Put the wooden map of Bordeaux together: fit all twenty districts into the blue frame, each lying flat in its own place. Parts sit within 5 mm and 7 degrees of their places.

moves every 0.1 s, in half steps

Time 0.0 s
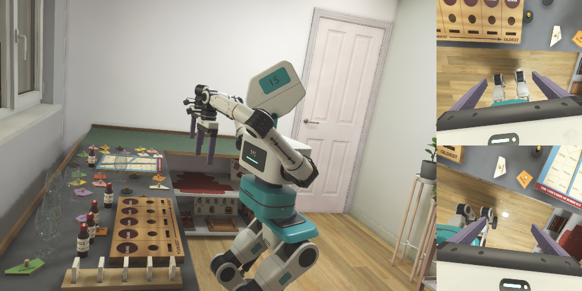C513 R483596680500600500459500591128e532545735 L497596594500600500459500591128e543542536

hold
R500496500 L500496500
R500488500e500488500 L500488500e500488500
R500476500e500476500 L500476500e500474500
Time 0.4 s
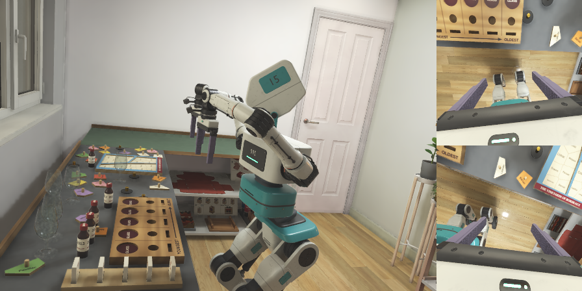C513 R483594680500600500459500591128e532544735 L497594594500600500459500591128e543541536

R500466500e500464500 L500466500e500464500
R500456500e500458500 L500456500e500460500
R500448500e500454498 L500446500e500456502
R500450500e500454498 L500450500e502456502
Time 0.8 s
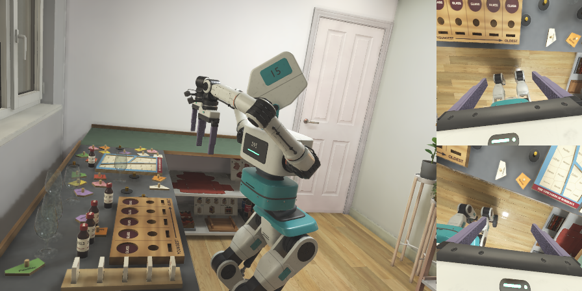C513 R483584680500600500459500591128e532536735 L497584594500600500459500591128e543532537

R500456500e500458498 L500458500e500458502
R500462500e500462500 L500464500e500460500
R500462500e500462500 L500462500e500460500
R500464500e500462500 L500462500e500462498
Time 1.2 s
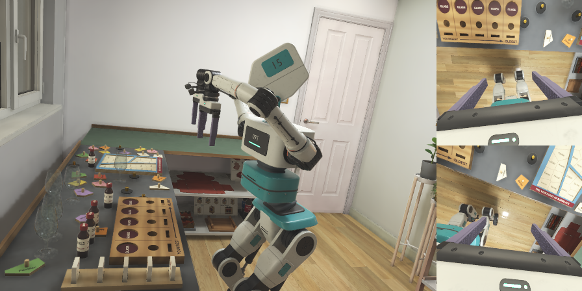C513 R483575680500600500459500591128e532527734 L497575594500600500459500591128e544523537

R500462500e500460500 L500462500e500462500
R500460500e500460500 L500460500e500460500
R500458500e500460500 L500458500e500460500
R500462500e500462502 L500462500e500462498
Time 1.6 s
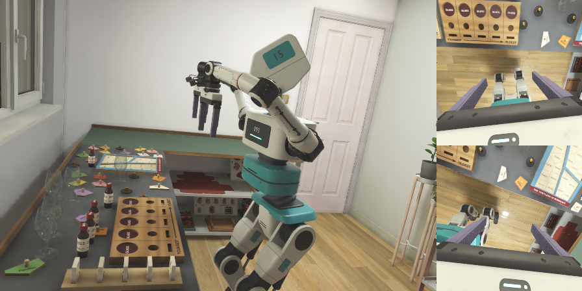C513 R483566680500600500459500591128e532518734 L497566594500600500459500591128e544514537

R500462500e500460500 L500464500e500460500
R500460500e500460500 L500462500e500460500
R500462500e500460500 L500460500e500460500
R500462500e500460500 L500460500e500460500
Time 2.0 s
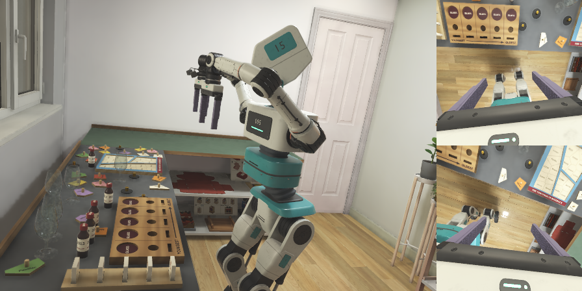C513 R483558680500600500459500591128e532509735 L497558594500600500459500591128e544506537

R500462500e500462500 L500462500e500460498
R500468500e498464502 L500470500e498464498
R500480500e498474504 L500480500e498472496
hold
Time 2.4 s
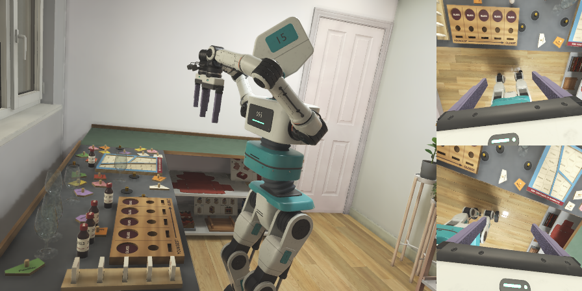C513 R483552680500600500459500591128e532501735 L497552594500600500459500591128e543498536

hold
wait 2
L500498500
hold
B500500496
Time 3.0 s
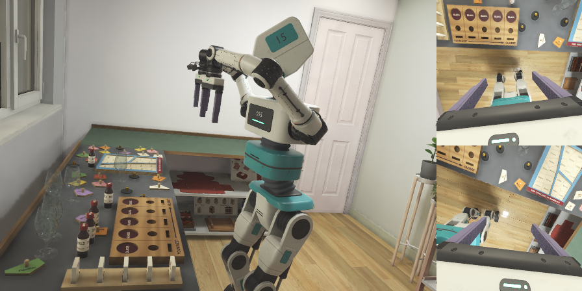C513 R483552680500600500459500591128e532501735 L497552594500600500459500591128e543498536

B500500490
B500500483
B500500476
R500500502 B500500469
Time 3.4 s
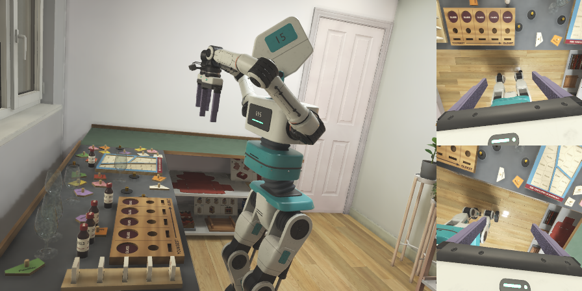C513 R486552685500600500464500593128e537501738 L496552598500600500464500593128e539498538

B500500463
L500500502 B500500457
B500500451
B500500445
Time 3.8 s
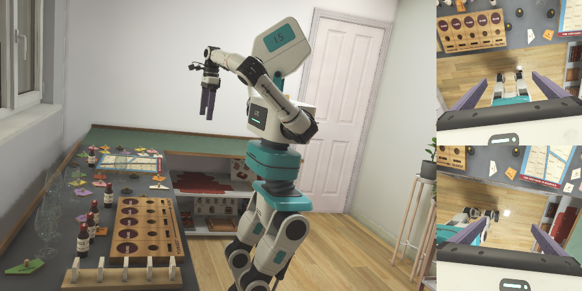C513 R495552697500600500476500597128e552502743 L493552610500600500476500597128e528498545

B500500440
R502500502 B500500435
B500500431
B500500427
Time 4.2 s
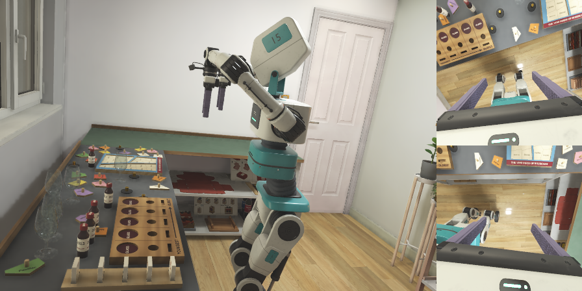C513 R511552714500600500495500600128e576502747 L493552629500600500495500600128e514498558

B500500424
B500500421
B500500419
B500500418
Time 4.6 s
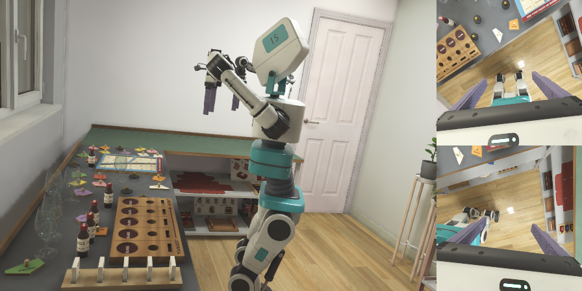C513 R535552729500600500519500598128e606502746 L497552651500600500519500598128e501498577

L500500502 B500500417
B500500416
B500500417
B500500418
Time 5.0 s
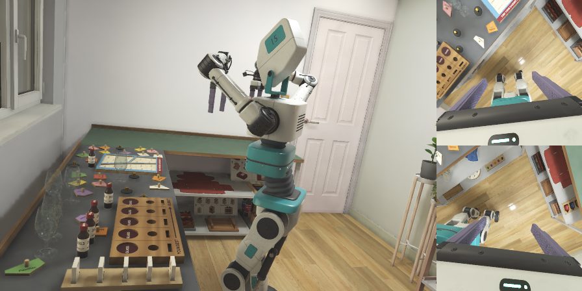C513 R564552738500600500544500590128e637502737 L506552673500600500544500590128e492498600

B500500419
B500500421
B500500424
B500500428
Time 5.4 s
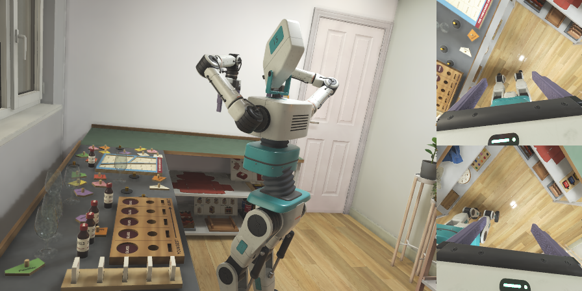C513 R592552740500600500564500577128e663502721 L521552690500600500564500577128e489498624

L500498498 B500500431
B500500435
B500500440
B500500445
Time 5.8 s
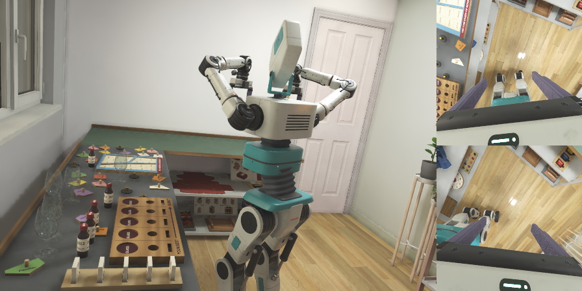C513 R615552737500600500578500563128e681502704 L535552702500600500578500563128e491498643

B500500451
R498498500 B500500457
B500500463
L498500500 B500500469
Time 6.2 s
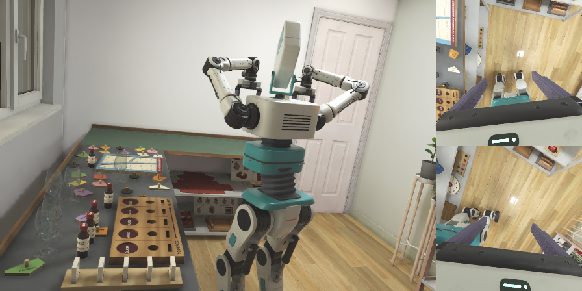C513 R630552732500600500586500551128e690502690 L546552708500600500586500551128e495498655

B500500476
B500500483
R498500500 L498500500 B500500491
B501500498
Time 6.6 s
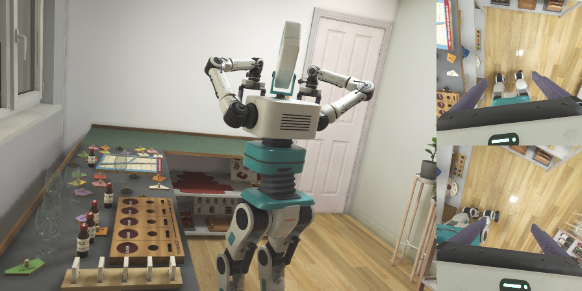C513 R636552729500600500589500546128e694502684 L551552710500600500589500547128e496498660

B507500506
B517500515
R498502504 B528501524
R496502506 L496504504 B539501532
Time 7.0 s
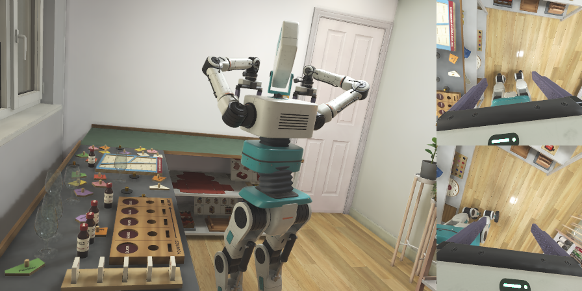C513 R628552736500600500587500550128e688501695 L544552714500600500587500550128e492498662

B547501539
B554502545
B560503550
R496500502 B564503554
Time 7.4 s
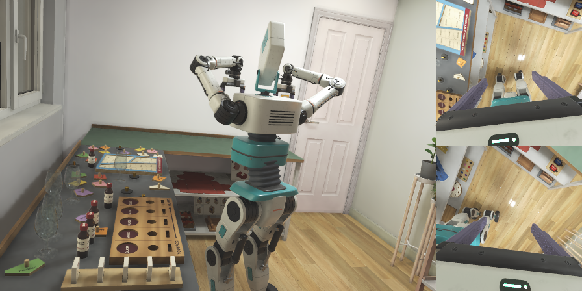C513 R601552761500600500579500561128e665501727 L520552727500600500579500561128e475498669

B566503556
L498500500 B566504556
R500500498 B564504554
B561503552
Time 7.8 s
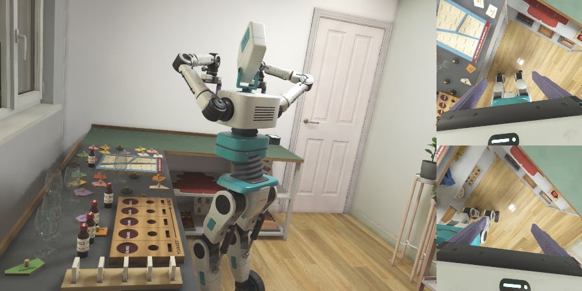C513 R561552786500600500568500574128e631501764 L488552739500600500567500574128e453498674

B556502548
B550502542
B542502535
B533501528
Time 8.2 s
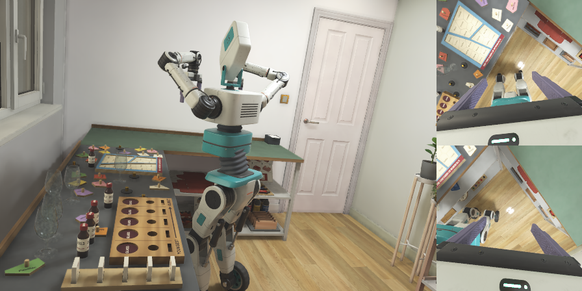C513 R528552801500600500557500582128e600501788 L461552745500600500557500582128e436498675

R504498498 L504498498 B522500519
B511500510
L506498500
hold
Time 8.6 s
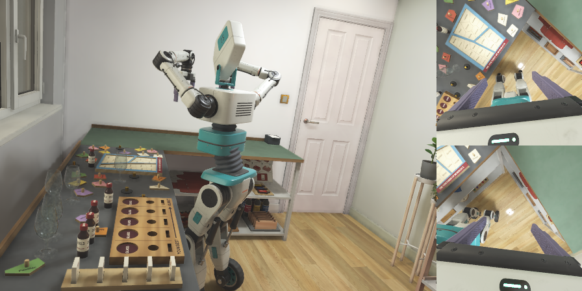C513 R518552804500600500554500584128e591501794 L454552745500600500554500584128e431498675

R502500498
hold
hold
hold
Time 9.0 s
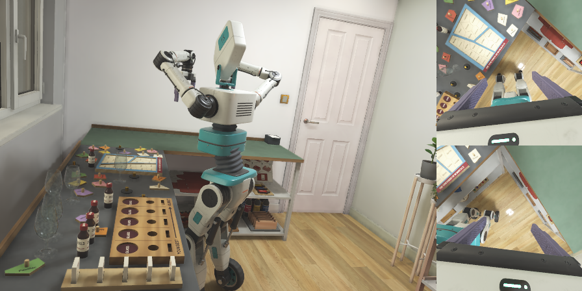C513 R519552804500600500554500584128e591501793 L455552745500600500554500584128e431498675

hold
L498502496500498500460
L493506490500496500460
L479514471500488500460
L466524452500482500500
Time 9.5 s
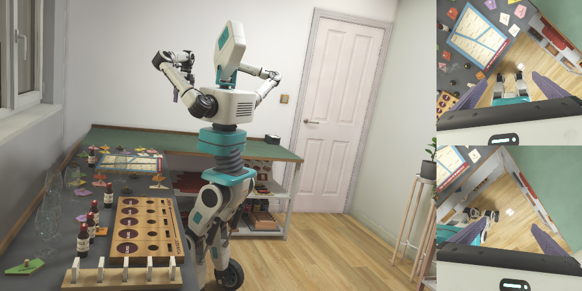C513 R519552804500600500554500584128e591501794 L453553742500600500550500586127e429498672

L455532434500474500500
L448538421500468500460e462512414
L442540415498466500460e467514408
L442540415498466500463e471520406
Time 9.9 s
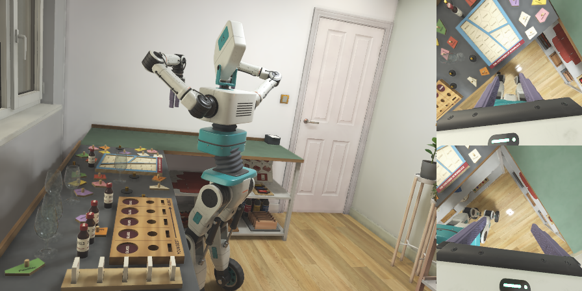C513 R519552804500600500554500584128e591502794 L442561726500600500530500595048e421501654

L442542415500466500500e475526407
L442542415500468500500e483530407
L442542413498468500500e489532407
L442542415498466500500e495536410
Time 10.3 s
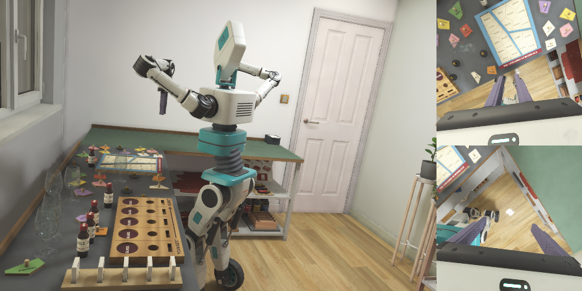C513 R519552804500600500554500584128e591502794 L429571707500600501505499600030e417508633

L442540415498466500500e500538412
L442540415498466500500e506542414
L442540415498466500500e512544417
L442542415498466500500e516548421
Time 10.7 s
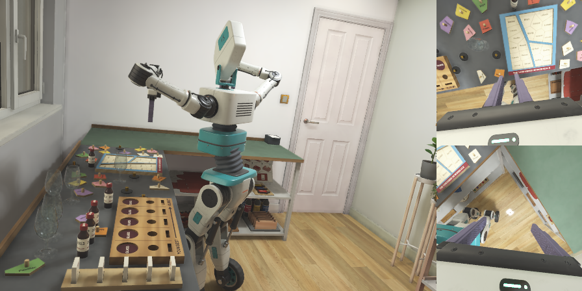C513 R519552804500600500554500584128e591502794 L416580688501600500479500598030e418517613

L442542415498466502500e520550425
L442542415498466502500e526548429
L442542415500466502500e529550435
L440540415500466500500e531548442
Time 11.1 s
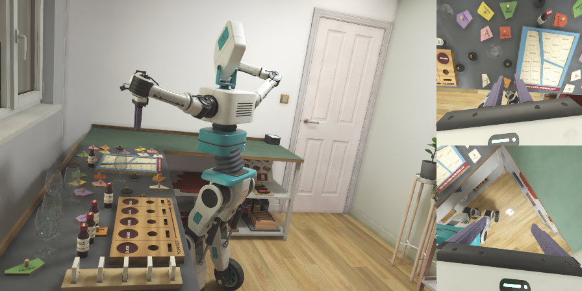C513 R519552804500600500554500584128e591502794 L404589670500600501454499589030e424528597

L442542415498466500500e531542451
L442542415498466502500
L440540415498466502500
L442542415498466502500
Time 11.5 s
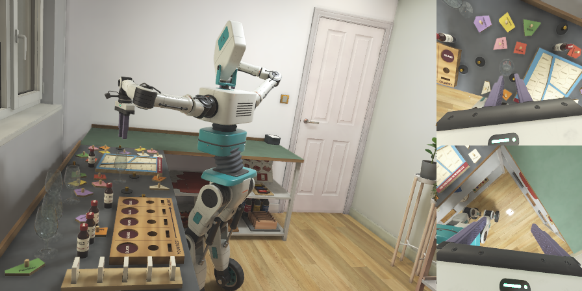C513 R519552804500600500554500584128e591502794 L391598651501600500433500574030e431538587

L442542417500466502500
L444544419500466502500
L452554429498468500500
L461566446498468500500
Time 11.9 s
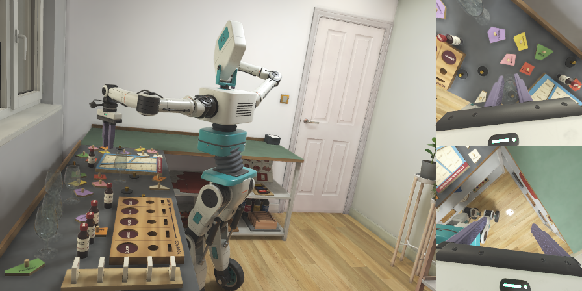C513 R519552804500600500554500584128e591502794 L379609633501600500416500554030e435543583

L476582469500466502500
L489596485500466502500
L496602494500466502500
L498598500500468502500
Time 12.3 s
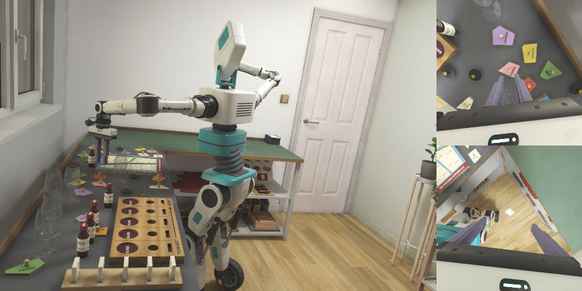C513 R519552804500600500554500584128e591502793 L376629628501600500405501531030e434544584

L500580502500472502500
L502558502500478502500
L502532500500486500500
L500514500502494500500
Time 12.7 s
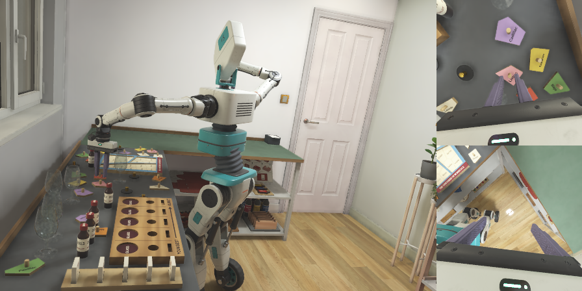C513 R519552804500600500554500584128e591502793 L376643628500600500401500514030e431545587

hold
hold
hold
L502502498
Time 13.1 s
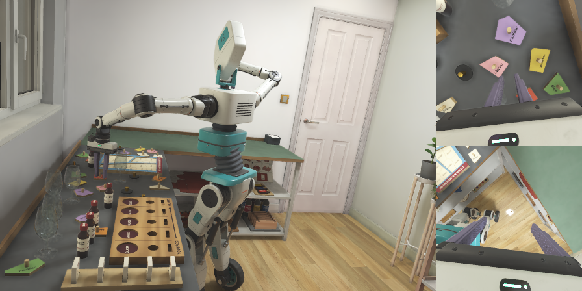C513 R519552804500600500554500584128e591502793 L376643628500600500401500514030e431545587

L506506492
L513516485
L515524483
L511528489
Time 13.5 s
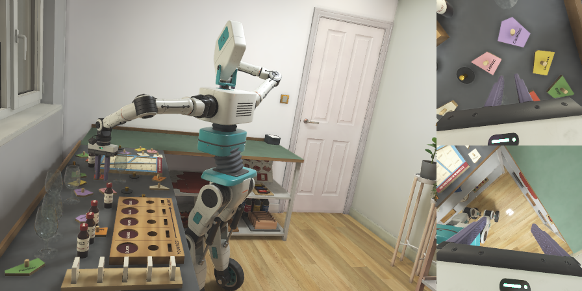C513 R519552804500600500554500584128e591502793 L378646626500600500401500514030e433546585

L504530496
L502522500498498500500
L500512500
L498504500500500500500
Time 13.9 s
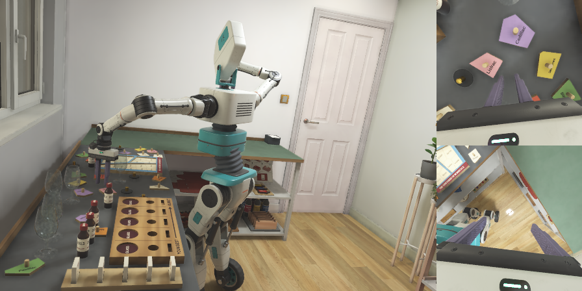C513 R519552804500600500554500584128e591502793 L379651625500600500401500513030e431546586

hold
hold
L500500500500500500470
hold
hold
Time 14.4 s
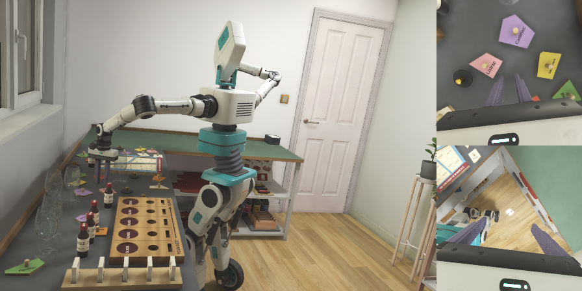C513 R519552804500600500554500584128e591502793 L379651625500600500401500513029e431546587

hold
hold
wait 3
L500500500500500500531
hold
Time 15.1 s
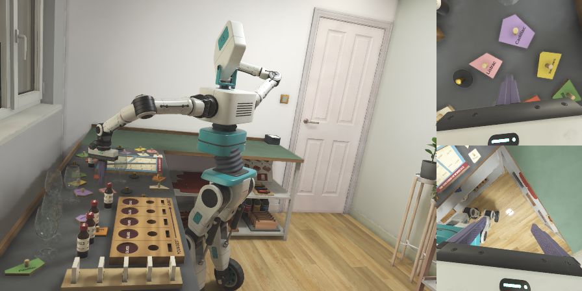C513 R519552804500600500554500584128e591502793 L379651625500600500401500513000e431546587

hold
hold
hold
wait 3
L500494500
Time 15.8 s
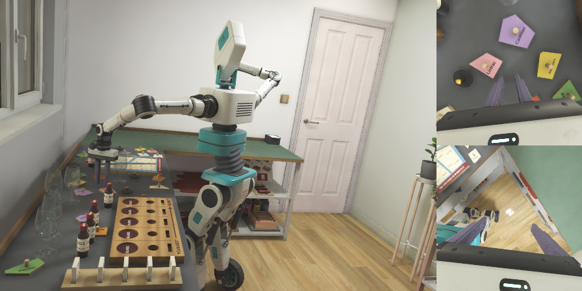C513 R519552804500600500554500584128e591502793 L379651625500600500401500513031e431546587

L500484500
L500464500
L502452500
L502464500
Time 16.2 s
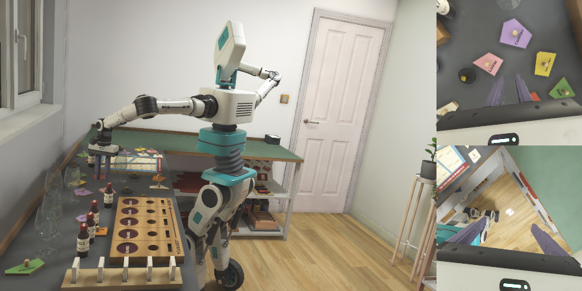C513 R519552804500600500554500584128e591502793 L379644625500600500401500513031e434546584

L500486500
L500502500
L500508500
L500508500
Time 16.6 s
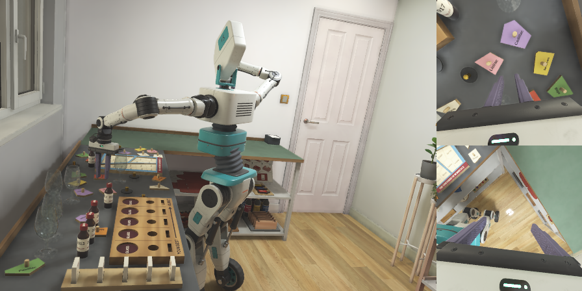C513 R519552804500600500554500584128e591502793 L379643625500600500401500513031e434546584

hold
hold
hold
L500496500
L502490496500498500500
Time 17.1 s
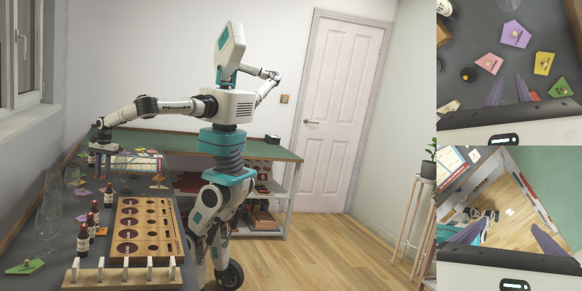C513 R519552804500600500554500584128e591502793 L379643625500600500401500513031e434546584

L513480487
L525476473500496500500
L540484454500494500500
L551498443500494500500
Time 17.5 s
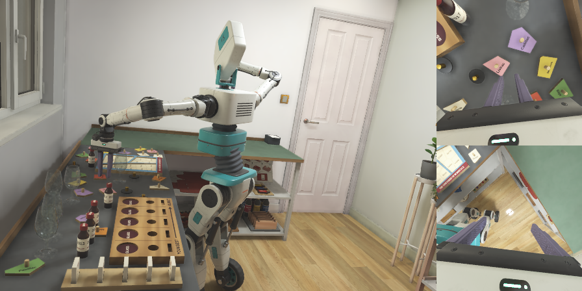C513 R519552804500600500554500584128e591502793 L384639619500600500401500510031e442548578

L545514450500496500500
L530524467500496500500
L513522485
L504512494
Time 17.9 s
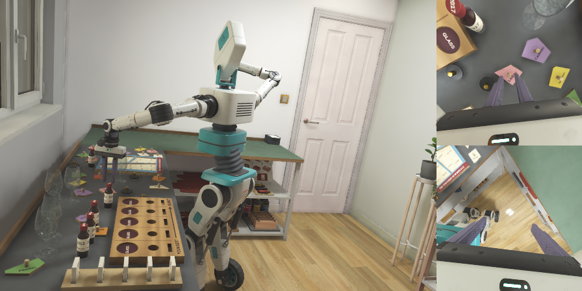C513 R519552804500600500554500584128e591502793 L391643612499600500400499507031e451549573

L502506498
hold
hold
hold
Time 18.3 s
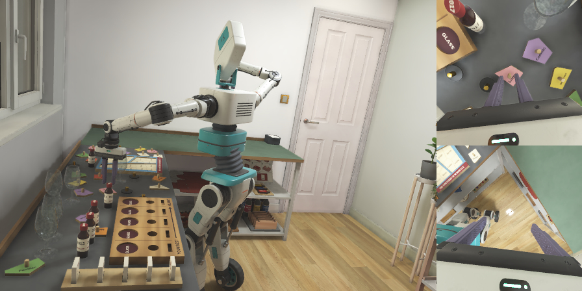C513 R519552804500600500554500584128e591502793 L391644611500600500400500507031e451549573

L498510500
L500520500
L500528500
L500528500
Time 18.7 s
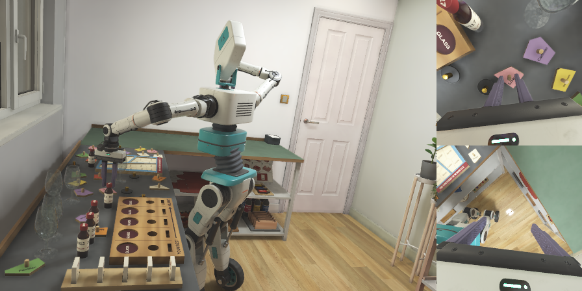C513 R519552804500600500554500584128e591502793 L391649611500600500400500507031e449549574

L500522500
L500514500
L500508500
hold
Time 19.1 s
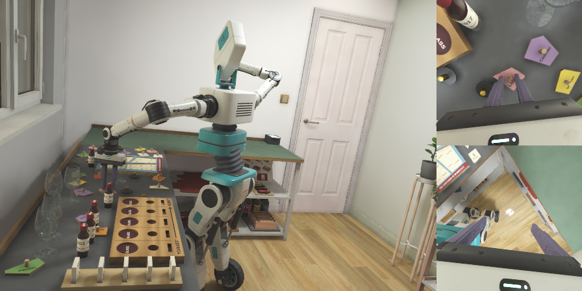C513 R519552804500600500554500584128e591502793 L391651611500600500400500507031e447549575

hold
L500498500500500500469
hold
hold
hold
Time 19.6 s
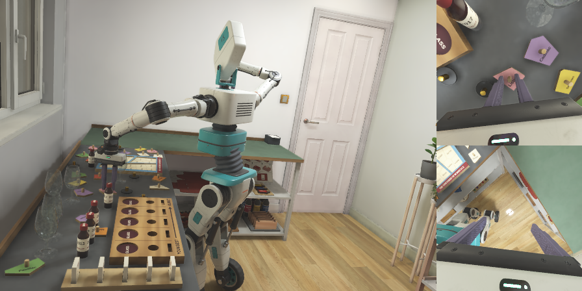C513 R519552804500600500554500584128e591502793 L391651611500600500400500507031e447549575

hold
hold
hold
hold
L500496500500504500500
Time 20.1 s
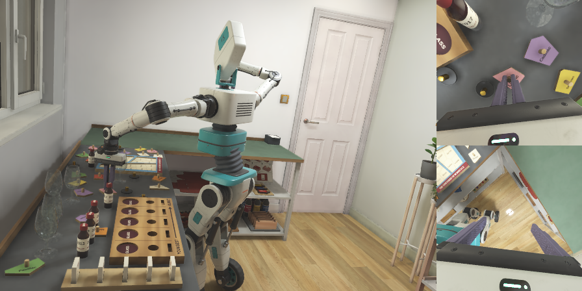C513 R519552804500600500554500584128e591502793 L391651611500600500400500508011e447549575

L500486500500508500500
L500468500500518500500
L498452502500528500500
L493446510500534500500
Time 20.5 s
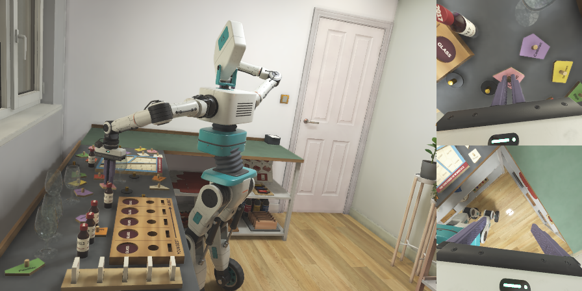C513 R519552804500600500554500584128e591502793 L391643612499600500403499524011e450549574

L487450519500538500500
L474466539500540498500
L459480556500538498500
L452488568500538500500
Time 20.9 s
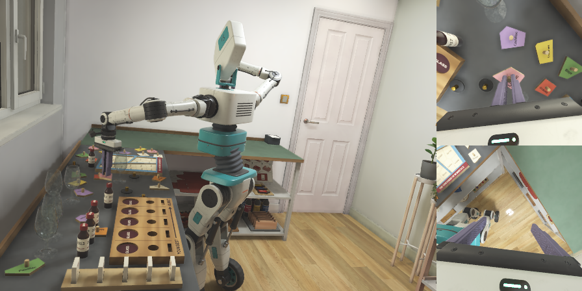C513 R519552804500600500554500584128e591501793 L384636621500600500414500551011e444547577

L450492570500538502500
L450492572500538502500
L448492571500538500500
L448492571500538500500e441486561
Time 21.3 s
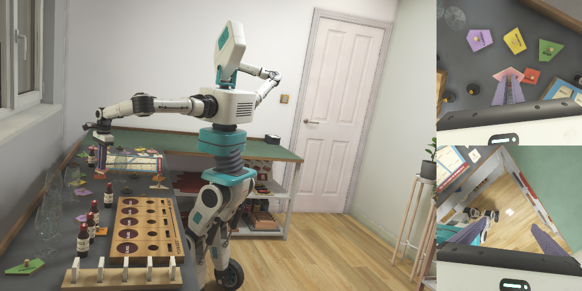C513 R519552804500600500554500584128e591501793 L373635637501600500432500574011e429545589

L450492570500540502500e447486565
L452492570500540502500e451488566
L456492570500538502500
L476496571502538500500
